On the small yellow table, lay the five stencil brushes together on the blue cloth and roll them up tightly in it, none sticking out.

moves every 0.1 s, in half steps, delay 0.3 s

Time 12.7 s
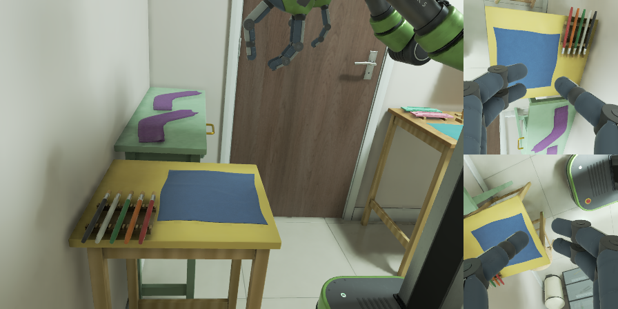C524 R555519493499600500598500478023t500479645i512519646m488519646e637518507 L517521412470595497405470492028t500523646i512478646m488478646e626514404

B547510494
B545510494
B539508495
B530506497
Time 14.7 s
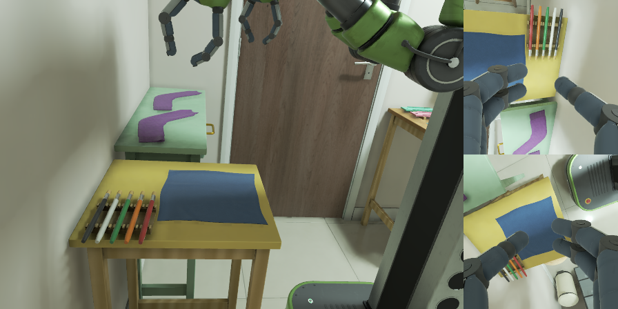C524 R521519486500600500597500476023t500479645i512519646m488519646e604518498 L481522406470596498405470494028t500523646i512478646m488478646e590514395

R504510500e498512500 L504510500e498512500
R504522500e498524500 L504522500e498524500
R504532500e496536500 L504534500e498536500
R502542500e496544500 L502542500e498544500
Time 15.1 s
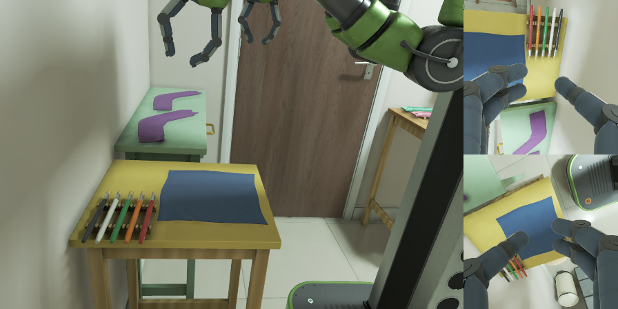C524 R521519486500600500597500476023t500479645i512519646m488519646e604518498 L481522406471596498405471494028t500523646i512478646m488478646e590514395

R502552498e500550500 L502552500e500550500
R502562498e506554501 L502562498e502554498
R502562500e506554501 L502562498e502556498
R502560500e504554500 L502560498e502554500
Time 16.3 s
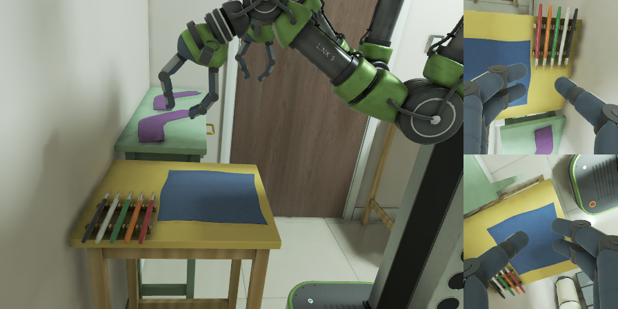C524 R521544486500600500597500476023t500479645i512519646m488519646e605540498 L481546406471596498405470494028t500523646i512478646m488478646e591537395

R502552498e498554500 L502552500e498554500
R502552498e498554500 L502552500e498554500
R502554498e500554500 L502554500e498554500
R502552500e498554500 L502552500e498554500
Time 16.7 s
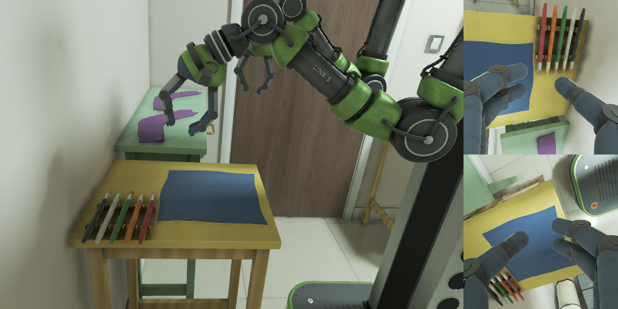C524 R521554486500600500597500476023t500479645i512519646m488519646e605549498 L481556406470596498405470494028t500523646i512478646m488478646e591546395

R502552500e498554500 L502552500e498554500
R502554500e498554500 L502554500e498554500
R502554500e500554500 L502554498e498554500
R502552500e500554500 L502552498e498554500
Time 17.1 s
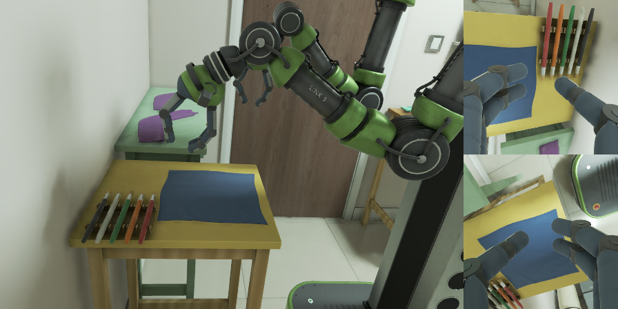C524 R521563486500600500597500476023t500479645i512519646m488519646e605558498 L481565406471596498405470494028t500523646i512478646m488478646e591555395

R502550500e498554500 L502550498e498554500
R502550500e498554500 L502550500e498554500
R502552500e498554500 L502550500e498554500
R502552500e498554500 L502552500e498554500
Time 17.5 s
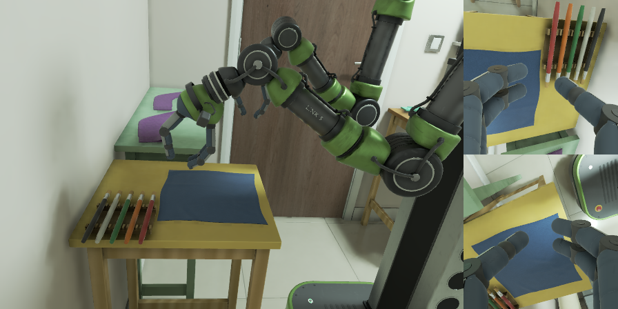C524 R521572486500600500597500476023t500479645i512519646m488519646e605567498 L481574406471596498405471494028t500523646i512478646m488478646e591564395

R502552500e498554500 L502552500e498554500
R502550500e496554500 L502550500e498554500
R502546500e492554499 L502546500e496552502
R502538500e490550497 L502536500e494548501
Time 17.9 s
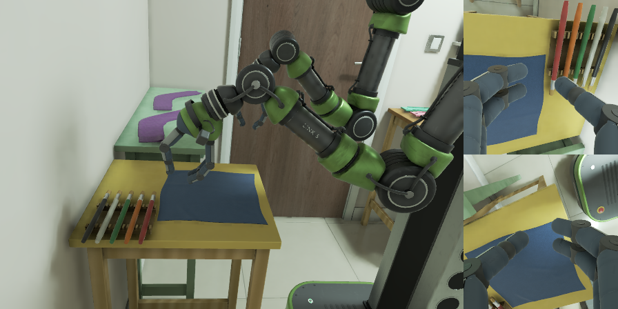C524 R521581486500600500597500476023t500479645i512519646m488519646e605576498 L481583406470596498405470494028t500523646i512478646m488478646e591573395

R502526498e492538497 L502526500e494536501
R502514498 L502514500
hold
hold
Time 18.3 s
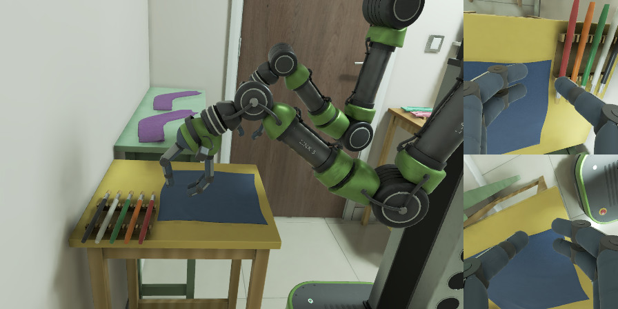C524 R521588486500600500597500476023t500479645i512519646m488519646e604585498 L481590406470596498405470494028t500523646i512478646m488478646e590581395

R502502500
hold
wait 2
L474518501500500504500
L447536505499500506500
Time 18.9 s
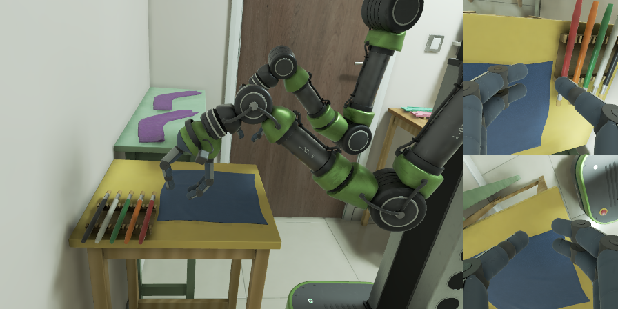C524 R521589486500600500597500476023t500479645i512519646m488519646e603588498 L481592406471596498405470494028t500523646i512478646m488478646e590584395

L431550507499500508500
L431554507499500508500
L441554504
L456552501
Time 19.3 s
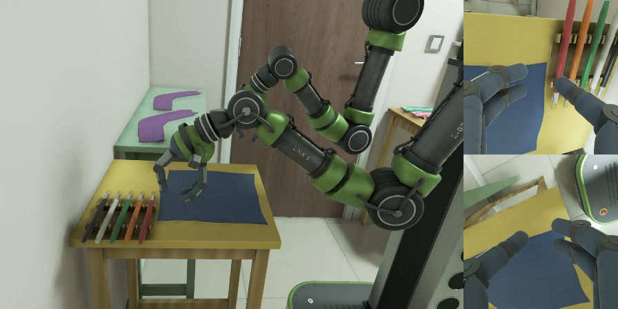C524 R521589486500600500597500476023t500479645i512519646m488519646e603588498 L476595406469595498405469494028t500523646i512478646m488478646e588583395

L474538499
hold
hold
hold
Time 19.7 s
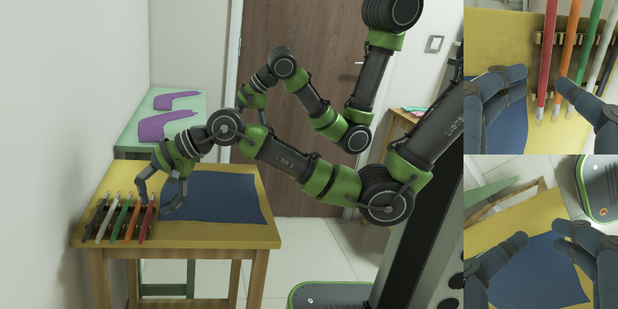C524 R521589486500600500597500476023t500479645i512519646m488519646e603588498 L466604407466594498406466495028t500523646i512478646m488478646e584582396

hold
L496518500t500494500i500505500m500505500
L492532497
L490532497t500494500
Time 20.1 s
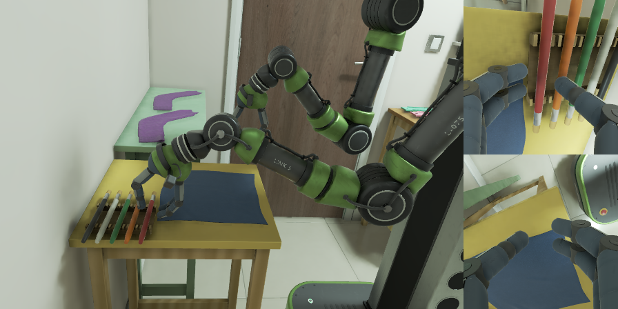C524 R521589486500600500597500476023t500479645i512519646m488519646e603588498 L465606407466594498406466495028t500523646i512478646m488478646e583581396

L492518499t500494500i500505500m500505500
L496504500t500494500i500505500m500505500
L500494500t500494500i500505500m500505500
L502480500t500494500i500505500m500505500
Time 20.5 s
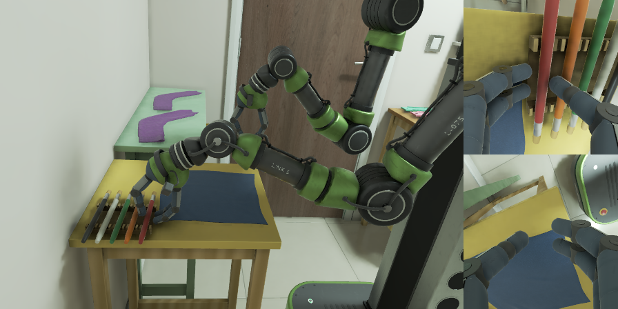C524 R521589486500600500597500476023t500479645i512519646m488519646e603588498 L464610407466594498406466495018t500518646i512482646m488482646e583581395

L506468503t500498499i500501500m500501500
L532464521500502502500t500496497i500503498m500503498
L562470545500502504500t500492496i500506497m500506497
L583484567499500506500t500491496i500507497m500507497
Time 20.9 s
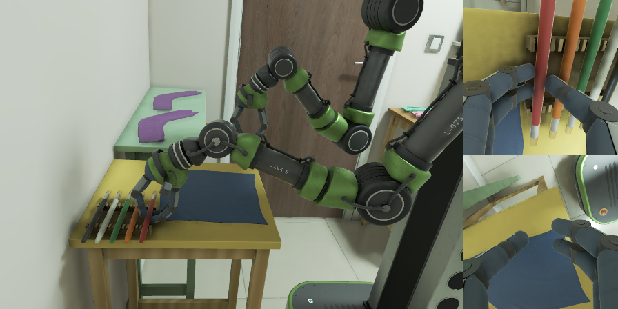C524 R521589486500600500597500476023t500479645i512519646m488519646e603588498 L463610407466594498406466495009t500512646i512486647m488486647e583581395

L590492580499500508500t500492497
L592498586499500508500
L591500590501500508500
L591502590501500506500
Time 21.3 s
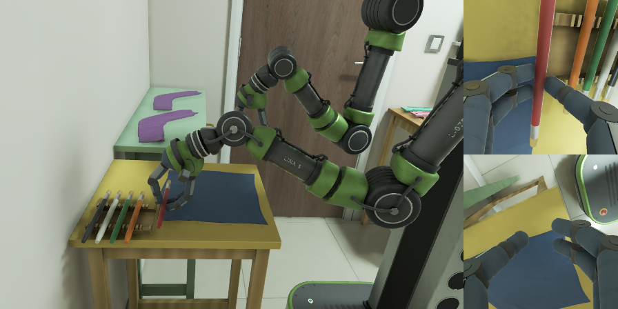C524 R521589486500600500597500476023t500479645i512519646m488519646e604588498 L473605414464593498407464495007t500511645i512487646m488487646e588583396

L591502590501500506500
L586504585499500506500
L576510576499500506500
L555524554
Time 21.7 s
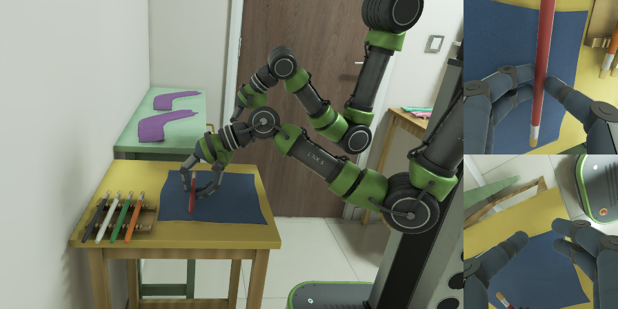C524 R521589486500600500597500476023t500479645i512519646m488519646e603588498 L488605429460591498409460495007t500511645i512487646m488487646e600586397

L533536530
L515532512
hold
hold
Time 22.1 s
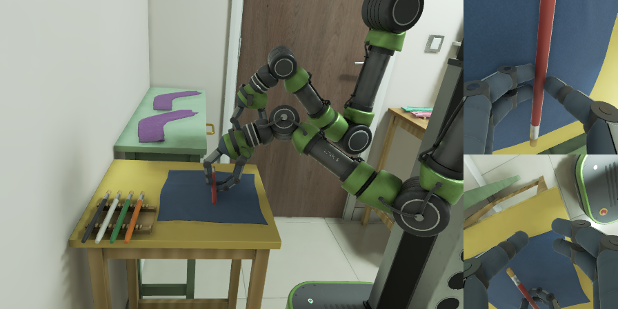C524 R521589486500600500597500476023t500479645i512519646m488519646e603588498 L498606440457590497410457495007t500511645i512487646m488487646e608587397

L502502500
hold
hold
L500496498t500496499i500503499m500503499
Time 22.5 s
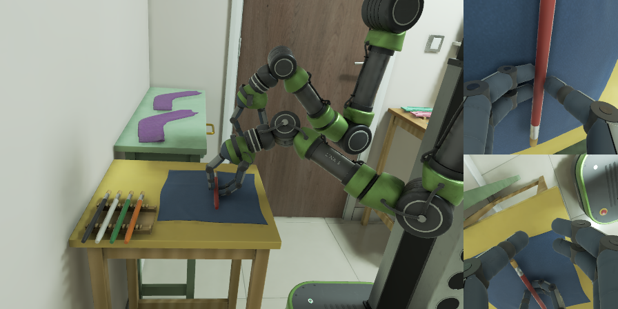C524 R521589486500600500597500476023t500479645i512519646m488519646e603588498 L500611442457590497410457495007t500511645i512487646m488487646e609588396

Lt500501500i500501500m500501500
L498492500t500501500i500498500m500498500
L498492500t500502500i500497500m500497500
L496490500t500503500i500496500m500496500
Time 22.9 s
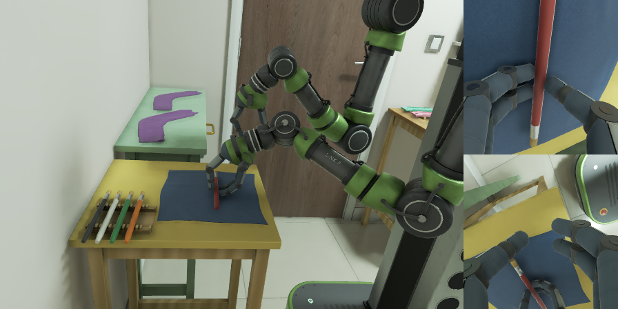C524 R521589486500600500597500476023t500479645i512519646m488519646e603588498 L500611442457590497410457495008t500512645i512487646m488487646e609588396

L496488500t500509500i500492500m500492500
L494478499t500509500i500494500m500494500
L490470497
L462472480
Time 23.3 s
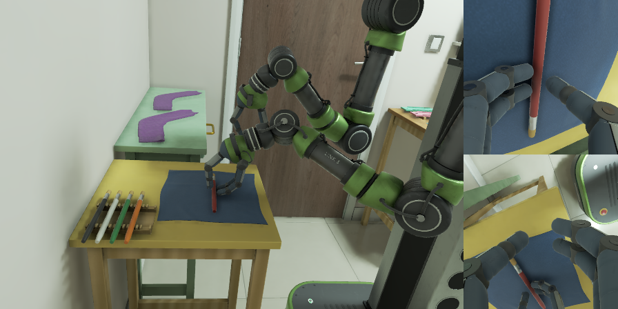C524 R521589486500600500597500476023t500479645i512519646m488519646e603588498 L499610441457590497410457495014t500515645i512483647m488483647e608587396

L432478457500500498500
L413486431501500494500
L407492410501500492500
L408494398501500492500
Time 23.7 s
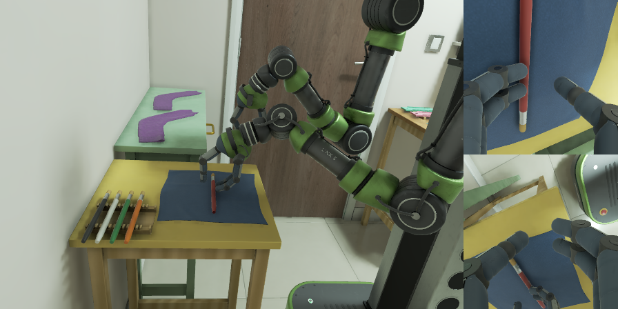C524 R521589486500600500597500476023t500479645i512519646m488519646e603588498 L495606440457590498410457495027t500523645i512478647m488478647e606587397

L411496392501498492500
L413496392501498494500
L412498396501498494500
L408504414501500494500
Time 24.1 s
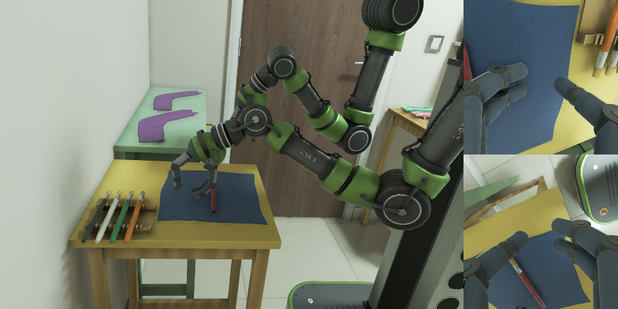C524 R521589486500600500597500476023t500479645i512519646m488519646e603588498 L480605426461592498408461495028t500523645i512478647m488478647e596585399

L410508436
L434506463
hold
hold
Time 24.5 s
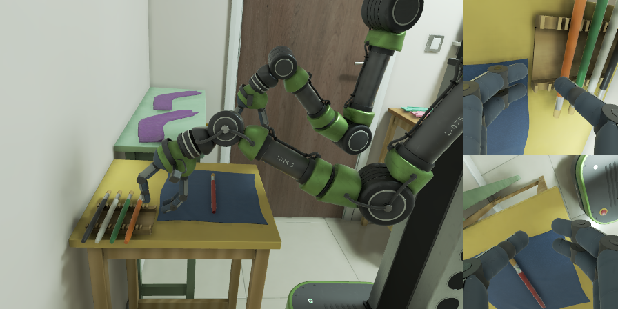C524 R521589486500600500597500476023t500479645i512519646m488519646e604588498 L467605411465594498407465494028t500523645i512478647m488478647e585582397

hold
hold
hold
hold
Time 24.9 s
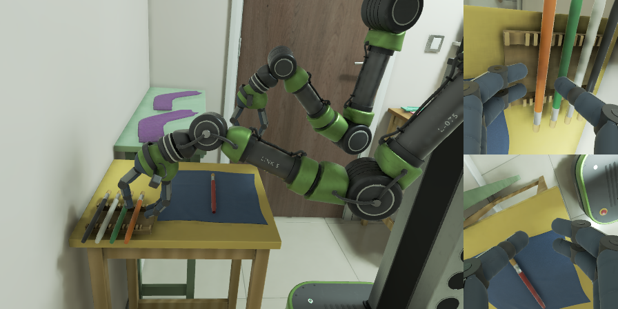C524 R521589486500600500597500476023t500479645i512519646m488519646e604588498 L458606407466594498406466494028t500523645i512478647m488478647e577579396

hold
L500500500
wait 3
L496516498t500496500i500504500m500504500
L492532497t500495500i500505500m500505500
L490530497t500495500i500505500m500505500
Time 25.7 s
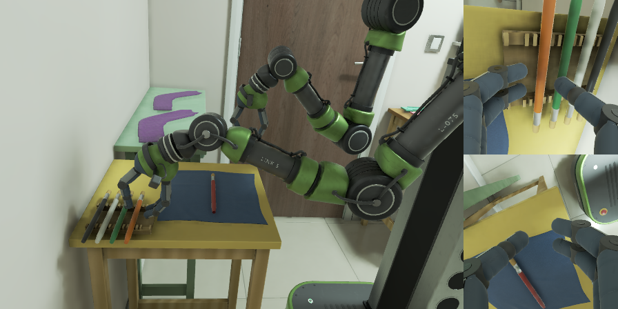C524 R521589486500600500597500476023t500479645i512519646m488519646e604588498 L458606407465594498406465494028t500523645i512478647m488478647e577579396

L492518499t500495500i500505500m500505500
L496504500t500495500i500505500m500505500
L500496500t500495500i500505500m500505500
L500480500t500495500i500505500m500505500
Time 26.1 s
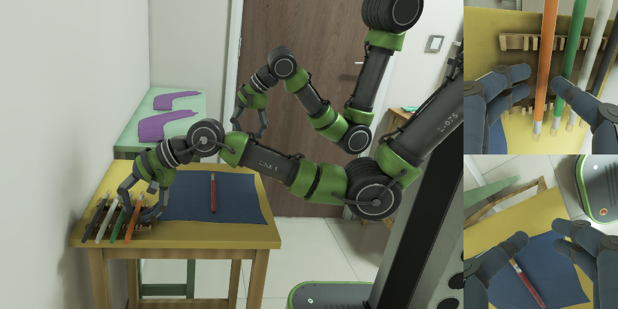C524 R521589486500600500597500476023t500479645i512519646m488519646e604588498 L457609406466594498406466494020t500519645i512482647m488482647e577579396

L508466503t500495500i500505500m500505500
L538464522500502502500t500498499i500502499m500502499
L574470544t500495497i500504498m500504498
L602484567500500504500t500492496i500506497m500506497
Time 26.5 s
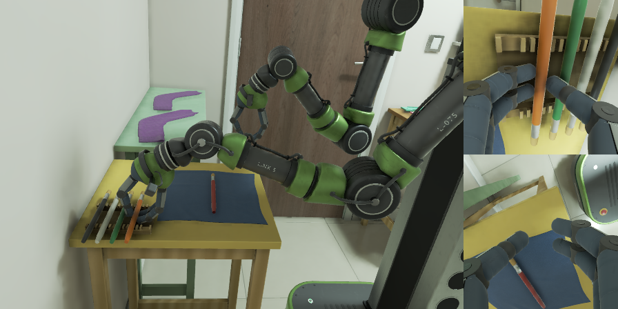C524 R521589486500600500597500476023t500479645i512519646m488519646e604588498 L456610406466594498406465494009t500513646i512487647m488487647e576578396

L612492580499500506500t500491496
L616498587499500508500i500507497m500507497
L615502589499500508500
L613502588499500508500
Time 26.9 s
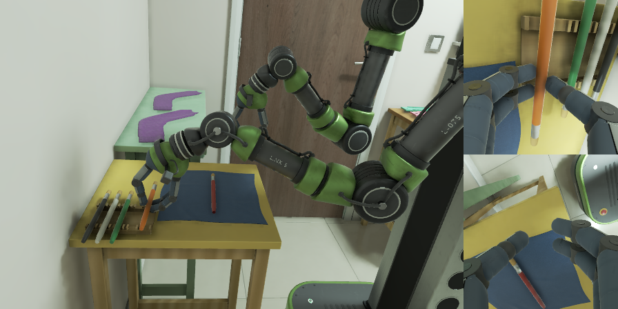C524 R521589486500600500597500476023t500479645i512519646m488519646e604588498 L463605411465594498407465495008t500513645i512488647m488488647e584581397

L613502588499500506500
L610502586499500506500
L600506579
L574524558502500504500
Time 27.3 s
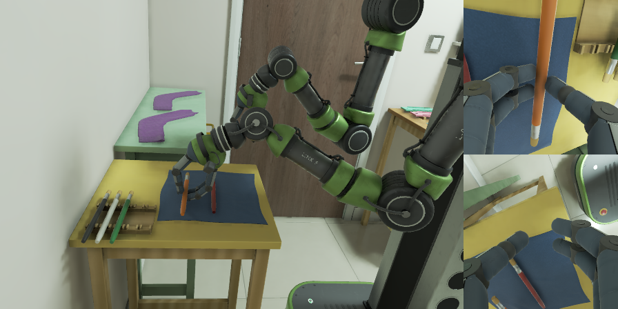C524 R521589486500600500597500476023t500479645i512519646m488519646e603588498 L484605427460592498409460495007t500512645i512488646m488488646e599586397

L547538535
L523534514
L510522505
hold
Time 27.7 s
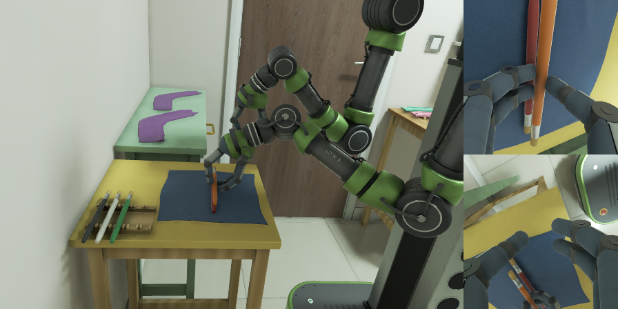C524 R521589486500600500597500476023t500479645i512519646m488519646e603588498 L500606440457590497410457495007t500512645i512488646m488488646e609588396

hold
L502498500
hold
hold
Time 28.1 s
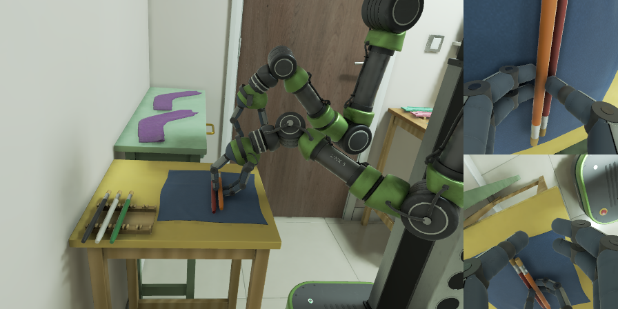C524 R521589486500600500597500476023t500479645i512519646m488519646e603588498 L503611442457590498410456495007t500512645i512488646m488488646e611588395

hold
hold
L500496498
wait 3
L500498500t500494498i500505498m500505498
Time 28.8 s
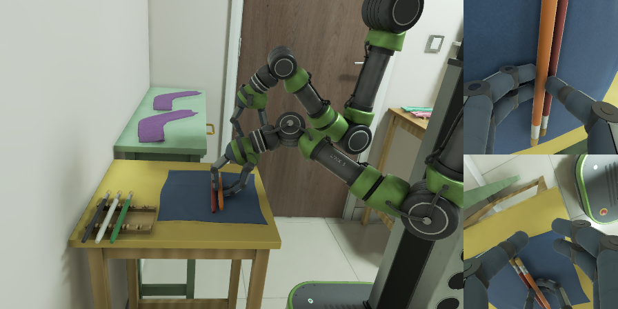C524 R521589486500600500597500476023t500479645i512519646m488519646e603588498 L503611442457590498410457495007t500512645i512488646m488488646e611588395

L500496500t500498499i500502499m500502499
L498494500t500501500i500499500m500499500
L498492500t500502500i500498500m500498500
L496490500t500503500i500497500m500497500
L496488500t500504500i500496500m500496500
L496478498t500508500i500492500m500492500
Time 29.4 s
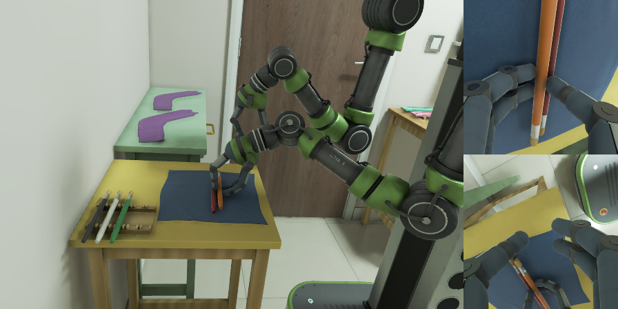C524 R521589486500600500597500476023t500479645i512519646m488519646e603588498 L502610442457590498410457495010t500513645i512487647m488487647e611588395

L490472495
L461472484t500505500
L429478466500500498500
L407486444500500496500
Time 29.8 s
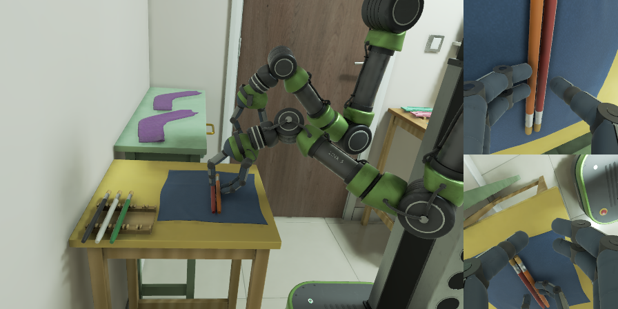C524 R521589486500600500597500476023t500479645i512519646m488519646e603588498 L502608442457590498410456495021t500520645i512481647m488481647e610588395

L403492427499500494500
L404496418499500494500
L405496412501498494500
L405496412501498494500
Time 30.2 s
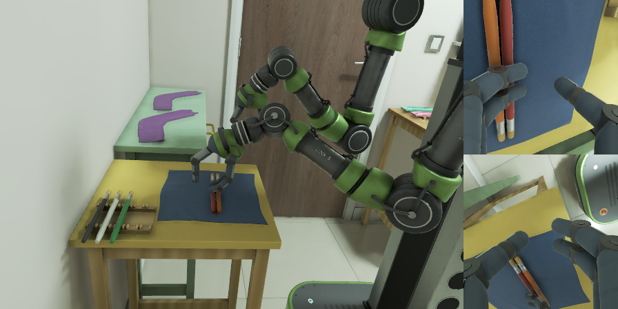C524 R521589486500600500597500476023t500479645i512519646m488519646e603588498 L490605436458591498409458495028t500523645i512478647m488478647e603587398

L403496411501498494500
L405496412501500494500
L405496414501500494500
L403502429
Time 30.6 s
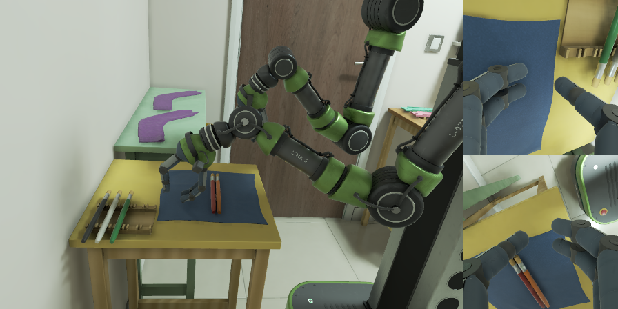C524 R521589486500600500597500476023t500479645i512519646m488519646e603588498 L474605422462593498408462495028t500523645i512478647m488478647e592584399

L407506450
L433506471
L465502486500500500500
hold
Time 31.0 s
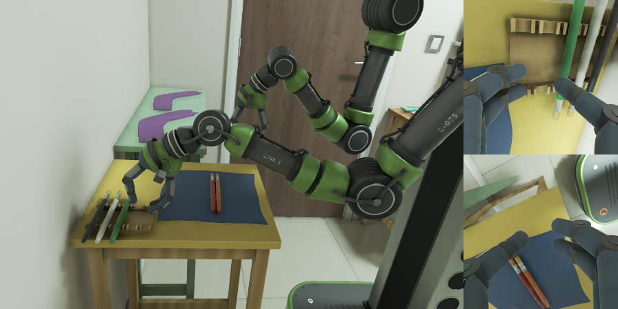C524 R521589486500600500597500476023t500479645i512519646m488519646e604588498 L458605409465594498406465494028t500523645i512478647m488478647e578579397

hold
hold
hold
L496518500t500496500i500505500m500505500
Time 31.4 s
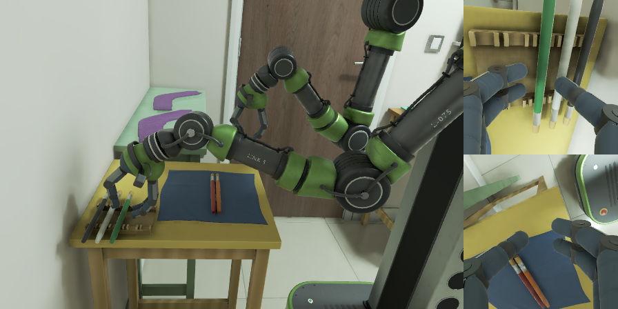C524 R521589486500600500597500476023t500479645i512519646m488519646e604588498 L451606406466594498406466494028t500523645i512478647m488478647e571575396

L492534501
L492532499t500496500i500505500m500505500
L492518499t500496500i500505500m500505500
L496504500t500496500i500505500m500505500
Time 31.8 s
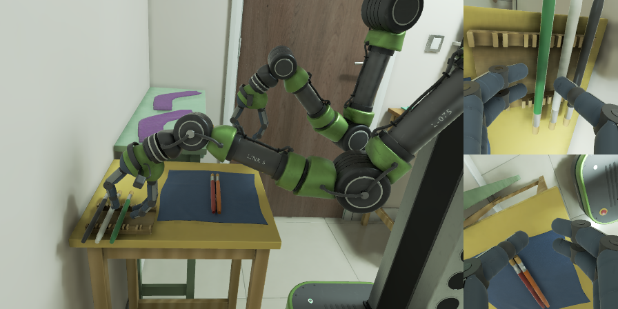C524 R521589486500600500597500476023t500479645i512519646m488519646e604588498 L451607406466594498406466494024t500521645i512480647m488480647e571575396

L498496500t500496500i500505500m500505500
L502480500t500496500i500505500m500506500
L508468503t500496500i500505500m500506500
L538464518500500502500t500501500i500506500m500506500
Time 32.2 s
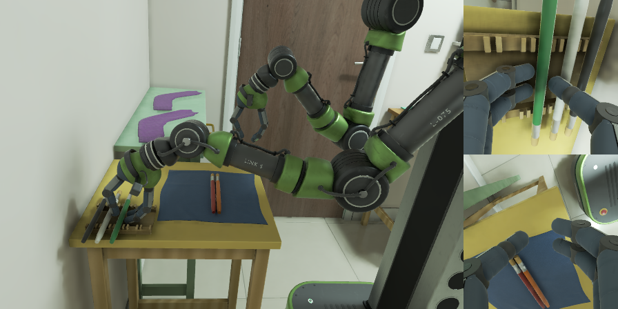C524 R521589486500600500597500476023t500479645i512519646m488519646e604588498 L449610406466594498406466494013t500516645i512486647m488486647e570575396

L574470538t500498499i500502499m500502499
L603482555500500504500t500493497i500504497m500504497
L613490568499500506500t500489496i500505497m500505497
L617498573499500506500
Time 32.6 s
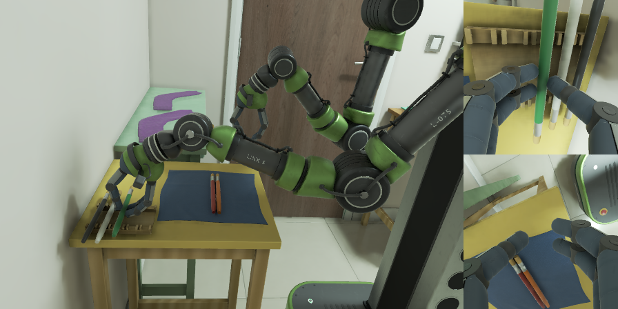C524 R521589486500600500597500476023t500479645i512519646m488519646e604588498 L452606407465594498406465494009t500516646i512490648m488490648e571575397

L617500575499500506500t500492497
L617502575499500506500m500507497
L617502575499502506500i500507497
L617502575
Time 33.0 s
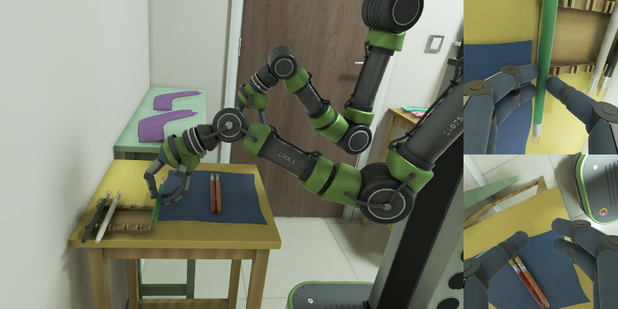C524 R521589486500600500597500476023t500479645i512519646m488519646e604588498 L470605418462593498408462495007t500513645i512489647m488489647e586582398

L617500575500502504500
L611502572501500506500
L602508565
L574524546
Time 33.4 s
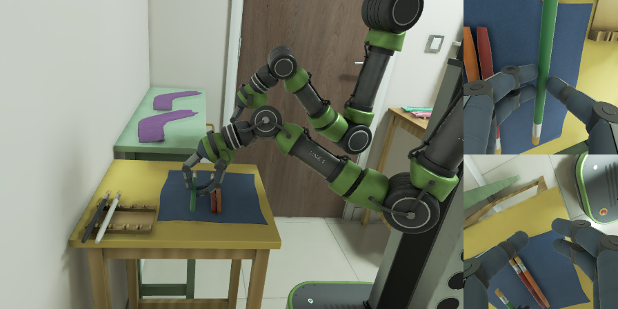C524 R521589486500600500597500476023t500479645i512519646m488519646e603588498 L489605431459591497409459495007t500513645i512489646m488489647e601586397

L545536527500500502500
L521534512
hold
hold
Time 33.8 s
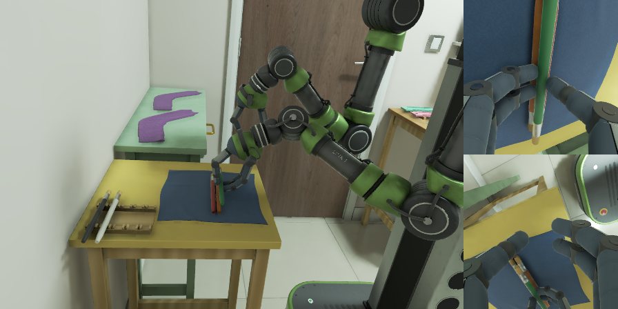C524 R521589486500600500597500476023t500479645i512519646m488519646e603588498 L505607441457590498410457495007t500513645i512489646m488489647e611588394

hold
hold
L500496498t500494498i500505498m500505498
L498494498t500498499i500502499m500502499
